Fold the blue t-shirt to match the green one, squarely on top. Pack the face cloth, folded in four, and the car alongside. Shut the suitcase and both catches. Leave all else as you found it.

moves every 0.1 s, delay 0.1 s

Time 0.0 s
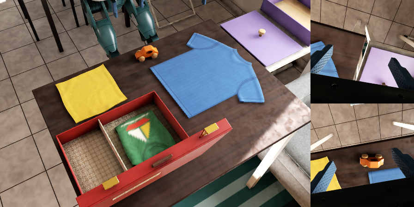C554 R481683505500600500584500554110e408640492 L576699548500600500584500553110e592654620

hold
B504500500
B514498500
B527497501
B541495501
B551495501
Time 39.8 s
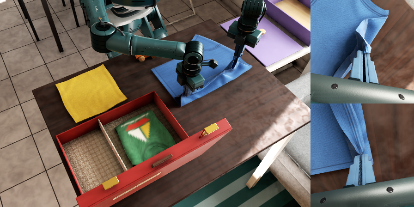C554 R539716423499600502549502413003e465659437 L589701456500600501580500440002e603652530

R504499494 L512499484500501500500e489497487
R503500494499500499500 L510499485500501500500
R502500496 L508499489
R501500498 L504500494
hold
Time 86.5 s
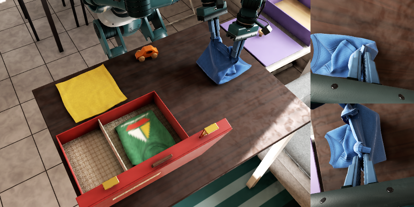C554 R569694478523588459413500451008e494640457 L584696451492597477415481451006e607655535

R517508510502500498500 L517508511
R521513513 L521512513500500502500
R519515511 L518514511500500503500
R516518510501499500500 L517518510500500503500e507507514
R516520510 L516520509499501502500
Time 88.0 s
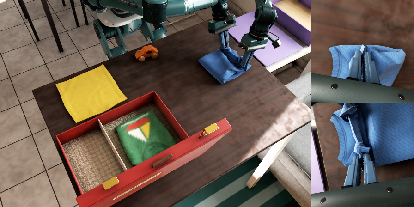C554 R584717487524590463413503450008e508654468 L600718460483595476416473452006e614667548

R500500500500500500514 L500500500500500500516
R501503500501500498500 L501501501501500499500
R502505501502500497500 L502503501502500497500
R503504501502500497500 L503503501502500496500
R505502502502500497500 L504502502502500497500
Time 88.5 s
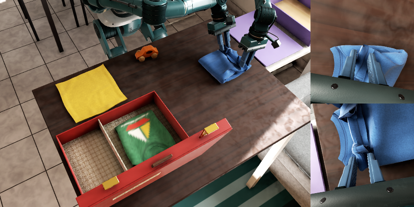C554 R585718487527590465413507450022e507655467 L600719461485596478416476452022e614667548

R506502503502500496500 L506501504502500497500
R507502503502500496500 L507502504502500496500
R508502504503500496500 L508502505503500496500
R509502504503500496500 L508502505503500496500
R510503505503500494500 L509502506503500495500
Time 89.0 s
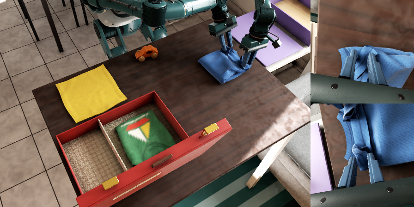C554 R588719489533589469414514451022e507657467 L604720463491598482414483451022e614666547

R511503506504500493500 L510503507503500494500
R512504506505500492500 L512504508503500494500
R513504506505500492500 L512504508504500494500e501495501
R514503508504500492500 L514503509503500495500e501493502
R515502508504500492500 L514501509503500496500e502497504
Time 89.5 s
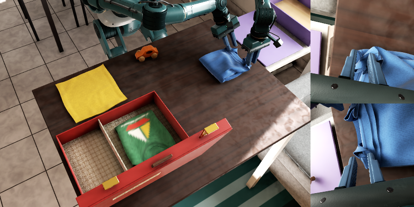C554 R595721492544586475417529453022e507660466 L609722466502599487413495450022e614665548

R512501506503500494500 L512501508502500497500e501498504
R507499503502500496503 L507499504501500498503e501500502
R503494502500500500500 L503494502e500497501
R499489500499500503500 L499489501500500499500
R497484499498499503500 L497483499
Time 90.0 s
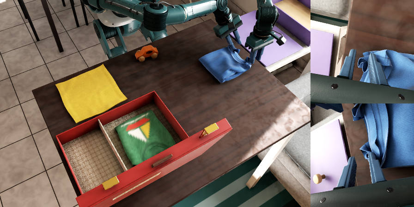C554 R599719494549584478419536454025e508662467 L613720469506599489413500450025e614663550

R495481497498500503504 L496479497500500500504
R493479497498500503500 L495478497
R492478496498500503500 L494478496
R491479496498500503500 L492477495
R492480496499500503500 L492479495
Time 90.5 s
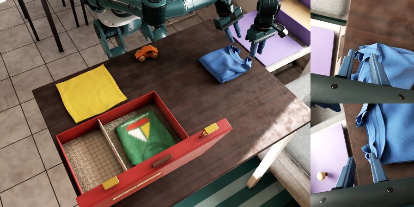C554 R596709493545586475417530452029e507656467 L611710468506599489413500450029e614659548

R495488497 L495488498
L498496500
L500500500
hold
R498500500500500500503 L499500499500500500496
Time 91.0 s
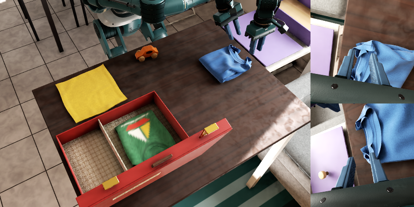C554 R594705492543586474417527452029e506652466 L609705467506599489413500450029e613657547

R492500497500500499500 L497501500501500500500
R486499492500500498503 L494501500501500500493
R481498489500501498500 L492501500501500499500
R478497488500501498500 L491501500501500499495
R476498488501500497500 L492502501502500500500
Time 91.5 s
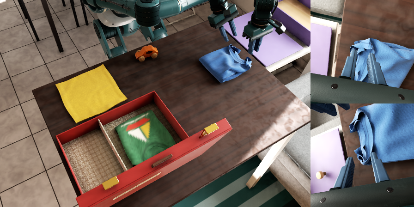C554 R588704488545585474417530453033e502651461 L607705467507599491413501450017e613657546

R475498487501500497505e476493479 L492502502502500500496
R475499486500501497500e475494480 L491503502
R475499486500501497500 L491502502501500499497
R475500486501501497500 L491503502502500499500
R475499486501500497505 L491503502
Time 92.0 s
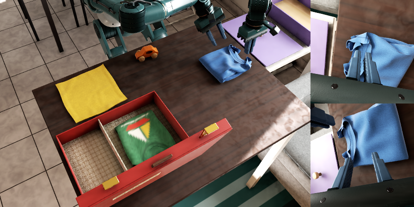C554 R574703481550582474419535454038e489649450 L602707468507599493413503450008e612657545

R476499486501500496500 L490504504502500499500
R477500487500501496500 L490504505502500499500e499496498
R479500487500501497500 L488504505502500498500
R481500488501501497503 L488504505502500498503
R484503490501501496500 L487506506503500498503
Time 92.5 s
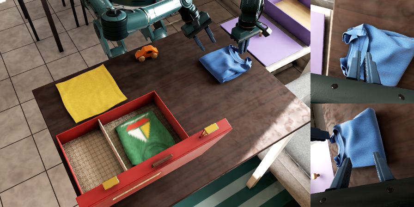C554 R562703474556579474421541455046e475650442 L596708470510599497413507451008e612656544

R486507491501501495500 L488507506503500498492
R488511492501500496500 L489507506
R489514493501500496500e485509495 L490507506502500499500
R491514494500501496500 L493507505502500498500
R493512495500501497503 L494508504502500498500
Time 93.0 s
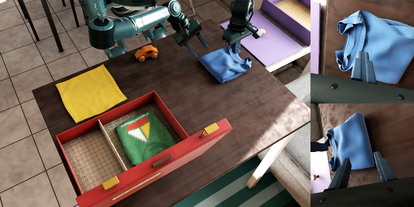C554 R556708470562575475424548456046e464655437 L591712473513599501414512451000e611657542

R496508497 L496511503502500498500
R499503499500500499500 L498513502
L499515501501500499500
L500516501501500499500
L500514501501500498500
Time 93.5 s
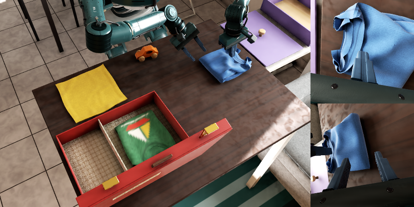C554 R554710469563573475425550457049e461658436 L589718474516599503414515451000e611659541

L501511501
L503507502
L507504504
L510503506
L512503507
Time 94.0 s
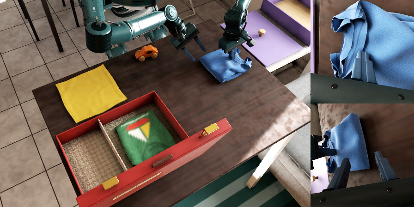C554 R554710469563573475425550457049e461658436 L591723476517598504414517451000e611661541

L512502506
L511502506500500501500
L511502506499500502500
L511502507499500502500
L511501507498500502500
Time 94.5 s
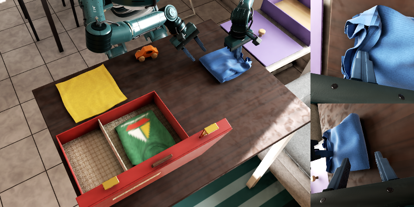C554 R554710469563573475425550457049e461658436 L597724479516599503414515451000e613662547

L511501506498500503500
L511501506498499503500
L511501507499500503500
L511501507499500503500e503498513
L512501506498500503500
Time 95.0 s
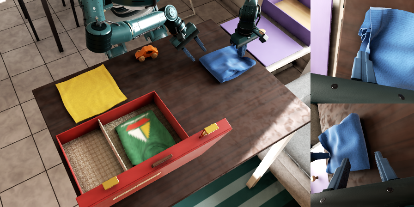C554 R554710469563573475425550457049e461658436 L603725482511599500413510451000e616663554

L510500505498500502500
L507499503498500502500
L503496501
L501491499499500500500
L499483497499500499500
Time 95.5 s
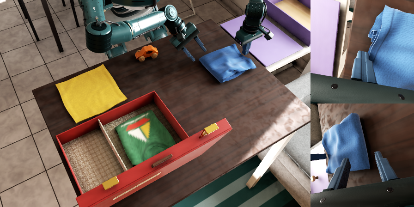C554 R554710469563573475425550457049e461658436 L607724484507600498413505451000e617663559

L498477495499500499500
L496471492499500499500
L495470491499500499500
L496480494499500500500
hold
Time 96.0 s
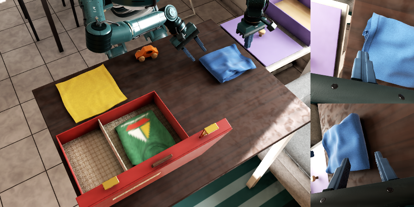C554 R554710469563573475425550457049e461658436 L605711481509599495413505451000e616659557

hold
hold
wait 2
L494499492501500498510
R501501500501500500497 L486498483502500496509
R502502500 L481497476503500494500e489491467
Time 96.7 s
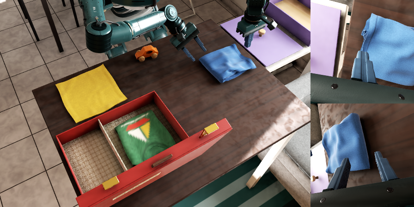C554 R554710469563573475425550457049e461658436 L604710480509599496413506450000e616658555

R502503501501499501500 L481497475503500494506
R502503502 L479496474503500493500
R502503501 L478497473503500493507
R503503501501500500500 L477497473503501492500
R503503501501500500497 L478498474504501492507
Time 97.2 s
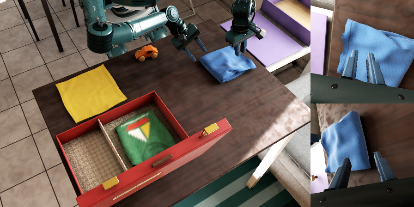C554 R555712469563574476425550457046e462659436 L594708466521598501415519451020e608654536

R503503502501499501500 L479498475504500491500
R502503502 L480499477504500491507
R503503501 L481499480504500491500
R503504501501499500500 L483498483504500491504e471494474
R503504501 L485499486503501492500
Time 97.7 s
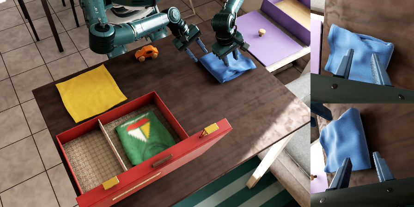C554 R557713470562575478425550457043e464660437 L583708454536593508419535454034e593653518

R502503501501500501497 L487501490503501493500
R502503502501500501500 L488507492502500495500
R503503501 L490512493502500497500
R502503501501499500500 L492516495502500497500
R502502501 L493517496
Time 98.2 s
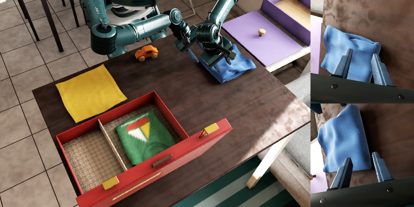C554 R558715471562576480425550457040e465661437 L576710449546588512423546456038e582653509

R502502501 L494516497501500498500
R502502501500500500497 L496514498501500498500
L499509499
hold
hold
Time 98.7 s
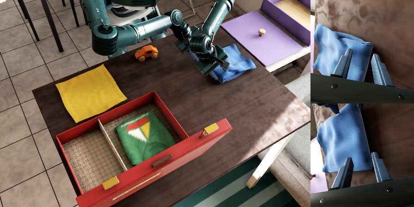C554 R559716471562576481425550457037e465662437 L573717447549586514425550457038e578658506

hold
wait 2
R501502501 L500502501
R502505502 L500505501
R503507502 L501507502
R504508502 L501508502
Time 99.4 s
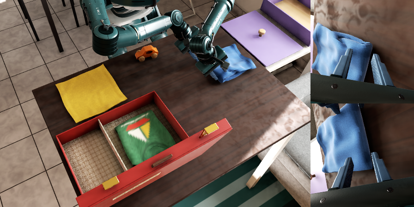C554 R559717472562576481425550457037e466662437 L574718447549586514425550457038e578658506

R504508503e505502501 L501508502
R504508503 L502509501
R504507503 L503508501
R503507502 L503508502
R502506502 L502506501
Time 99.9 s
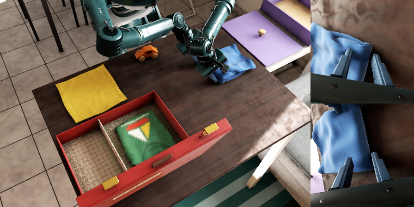C554 R561721473562576481425550457037e469664438 L574723448549586514425550457038e579660507

R502505502 L502505501
hold
hold
R501502500501499500500
hold
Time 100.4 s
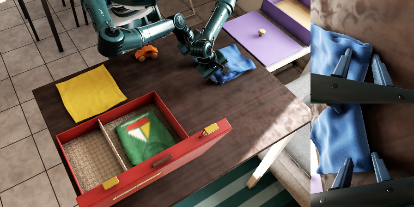C554 R562723473562576480425550457037e470665438 L575725449549586514425550457038e580661507

hold
R502502501500500500496 L501501500500500500495
R503502501500500500491 L501502501500500500490
R503503501 L502502501
R502502501500500500495 L502501501500500500493
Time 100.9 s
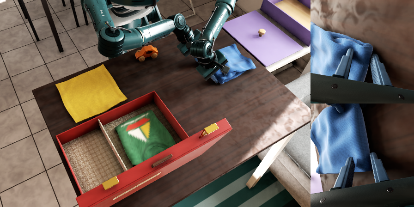C554 R563723474561577481425550457028e470666439 L575725449549586514425550457030e580662507

L501501501
R502501501500500500495 L501502501500500500496
R502502501 L502502501
R502502501501500500495 L502502501500500500494
hold
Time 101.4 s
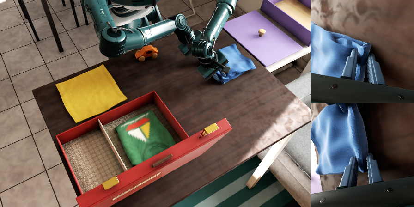C554 R563724474561577481425549457019e471666439 L576726449549586514425550457019e581662508

R502501501500500500495 L501502501500500500496
R502502501 L502502501
hold
L502502500
R500502501500500500497 L501502500500500500496
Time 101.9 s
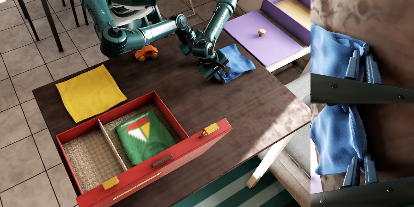C554 R564724474562577481425550457010e472667439 L577726450549586514425550457012e581662508

hold
hold
hold
L501502500500500501495
hold
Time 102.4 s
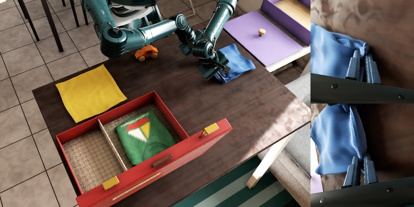C554 R564724475562576481425550457009e472667439 L577726450549586514425550457008e581662508

hold
L500502499500500500500
hold
hold
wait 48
R500501500 L503499501
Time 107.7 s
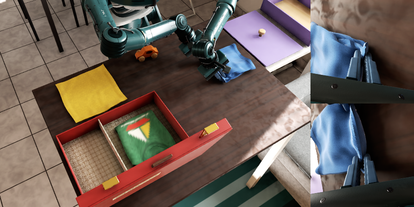C554 R564724475562576481425550457009e472667439 L577726450549586514425550457008e581662508

R500500500500500501500 L505496502
R501497501 L505495503499500502500
R502495501499500502500 L504494502499500502500
R503493502 L504492502
R503491502499500502500 L504491502499500501500
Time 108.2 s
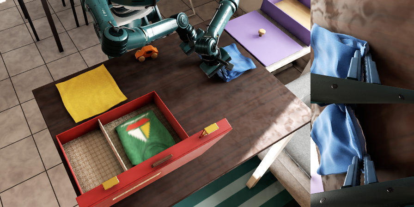C554 R565722475560577480424548457009e473666440 L579723451548587513424548457007e584661510

R503490502 L503491502499500502500
R504490502499500502500e505488502 L503490502499500502500
R503490502499500502500e507487503 L503489502499500502500e505491505
R503489502498500502500 L503489502499500502500
R503487502498500502500 L502488502498500503500
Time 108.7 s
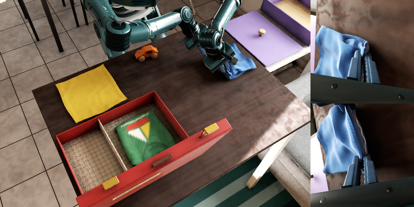C554 R566717476558579479423545456008e476661441 L580718452545589512423545456007e587658512

R503487502499500503500 L503487502498500503500
R503486501499500503500 L504486502498500503500
R503486501498500503500 L502486502499500503500
R502485502498500503500 L502485502499500503500
R502484502498500504500 L501484501498500503500
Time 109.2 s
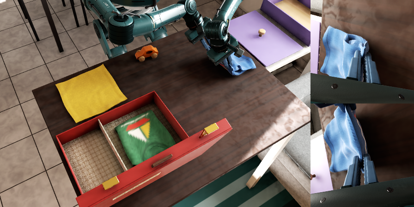C554 R568710477554581476420540454008e479656443 L582711453540591509420540455007e591654516

R501482501498500504500 L501483501498500504500
R501480501498499504500 L501481502498499505500
R500478501497498505500 L501478502497498505500
R500476501497498506500e505480508 L502476502497498505500
R500475501496497506500 L502475503496497506500
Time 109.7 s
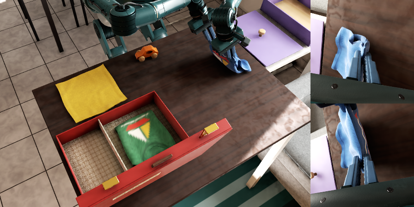C554 R568700478548584474418531451008e482649446 L582701454533594506418531452007e594650519

R499474501496497506500 L502474503496497507500e506488510
R498473501496496507500 L501473503496496507500e505487510
R498473501496496507500 L501473503496496507500
R498473500496495507500 L501474503496495507500
R498475500496495507500 L502476504496494507500
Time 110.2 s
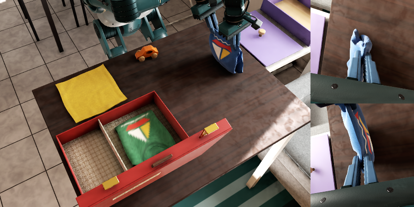C554 R567686478539587471419518444008e484639450 L583687455521598500419518445007e597644524

R498477500496494507500 L502477504496494507500
R497480500495494506500 L502480503496494507500
R496483499495494506500 L501483502496494506500
R495485498496493506500 L500485502496493506500
R494487496496491506500 L499486502496491506500
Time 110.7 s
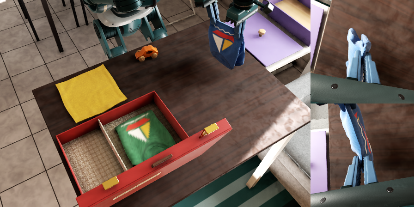C554 R566675478532589468424503435008e485632454 L584676457509599495424504435007e599642528

R491488494496490506500 L498488501496490505500
R489488492496489505500 L496489500496489505500
R487488491497487505500 L494489500496487506500
R485490489496486506500 L493490500496486506500e502495506
R484491488496486506500 L493490500496486505500
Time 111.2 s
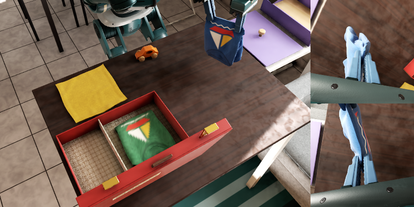C554 R560669474530590468440492421008e481629453 L582670457501599489439491421007e601641531

R485491488496486505500 L493491500496485505500
R485491487496485505500 L492491500496485505500
R486492487496485505500 L492492500496485505500
R486492487496485504500 L491492500495485504500
R487493488495485504500 L492493501495485504500
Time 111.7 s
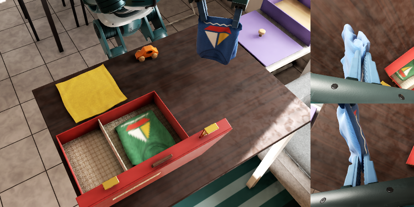C554 R553664468530590469464481409008e472629449 L578665457496598481464481409007e602639534

R488494488495486504500 L493493502496486504500
R491494489496487504500 L494493501496487503500
R493494489496488503500 L494494501496488503500
R494494490496489503500 L496494502496488503500
R495494491496489503500 L497494502496489503500e503495509
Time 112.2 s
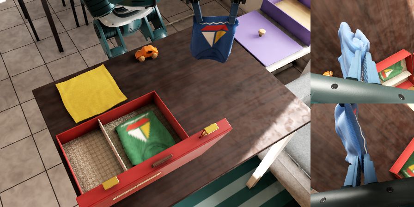C554 R547661462532589469488471405008e465629445 L574662458496596472488472405007e603638537

R495494491496489502500 L496494502496489502500
R496495491496490502500 L496495501496490502500
R497496491496490502500 L497495501496490502500
R498495490496491502500 L498495501496490502500
R497495490497491502500 L497495500497490502500
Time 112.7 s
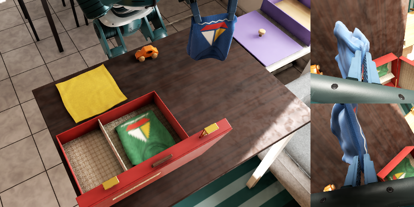C554 R545658457535589469508464407008e460630444 L573659459498593464508465407007e604636540

R498496491497491502500 L496496500497491502500
R499497491497491502500 L497496500497492501500
R499496491496492502500 L498496500496492501500
R499496492496492501500 L498496500497492501500
R500497492497492501500 L498497500497492501500
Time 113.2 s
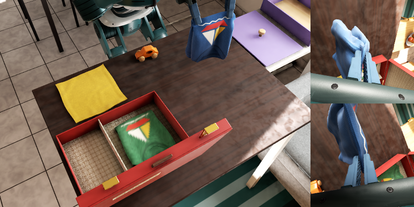C554 R545656452536588469524459412008e458631443 L571657459502591459523459412007e605635541

R500497492497493501500 L498497500497492501500
R501497492497493501500 L499497500497493501500
R501498493497494501500 L499497500497493501500
R501498494498494501500 L499498500498493501500
R501498494498494501500 L499498499498494501500
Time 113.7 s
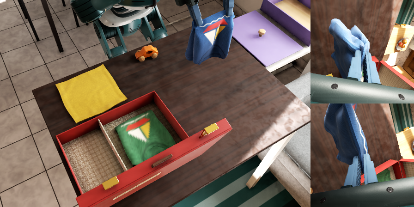C554 R545654448539587470535455418008e456632442 L570655459506589455535456418007e605634542

R501498494498494501500 L499498499498495501500
R501499494498495501500 L499498500498495501500
R501499495498496501500 L499499500498495500500
L499499500
R500500499499499500500 L500499500499499500500
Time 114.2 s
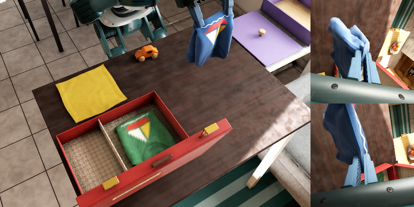C554 R546653446541587470543453423008e455633442 L570654458509587452543453423007e604633542

hold
L500500500
hold
hold
hold
hold
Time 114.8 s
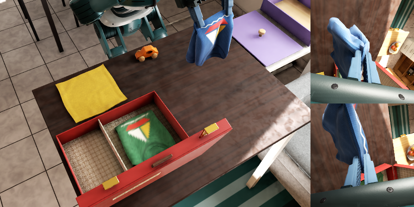C554 R546653445541586470544453423008e455633442 L569654458509587452543453423007e604633542

hold
hold
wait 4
B499496500
B499491500
R499500499 B499485500
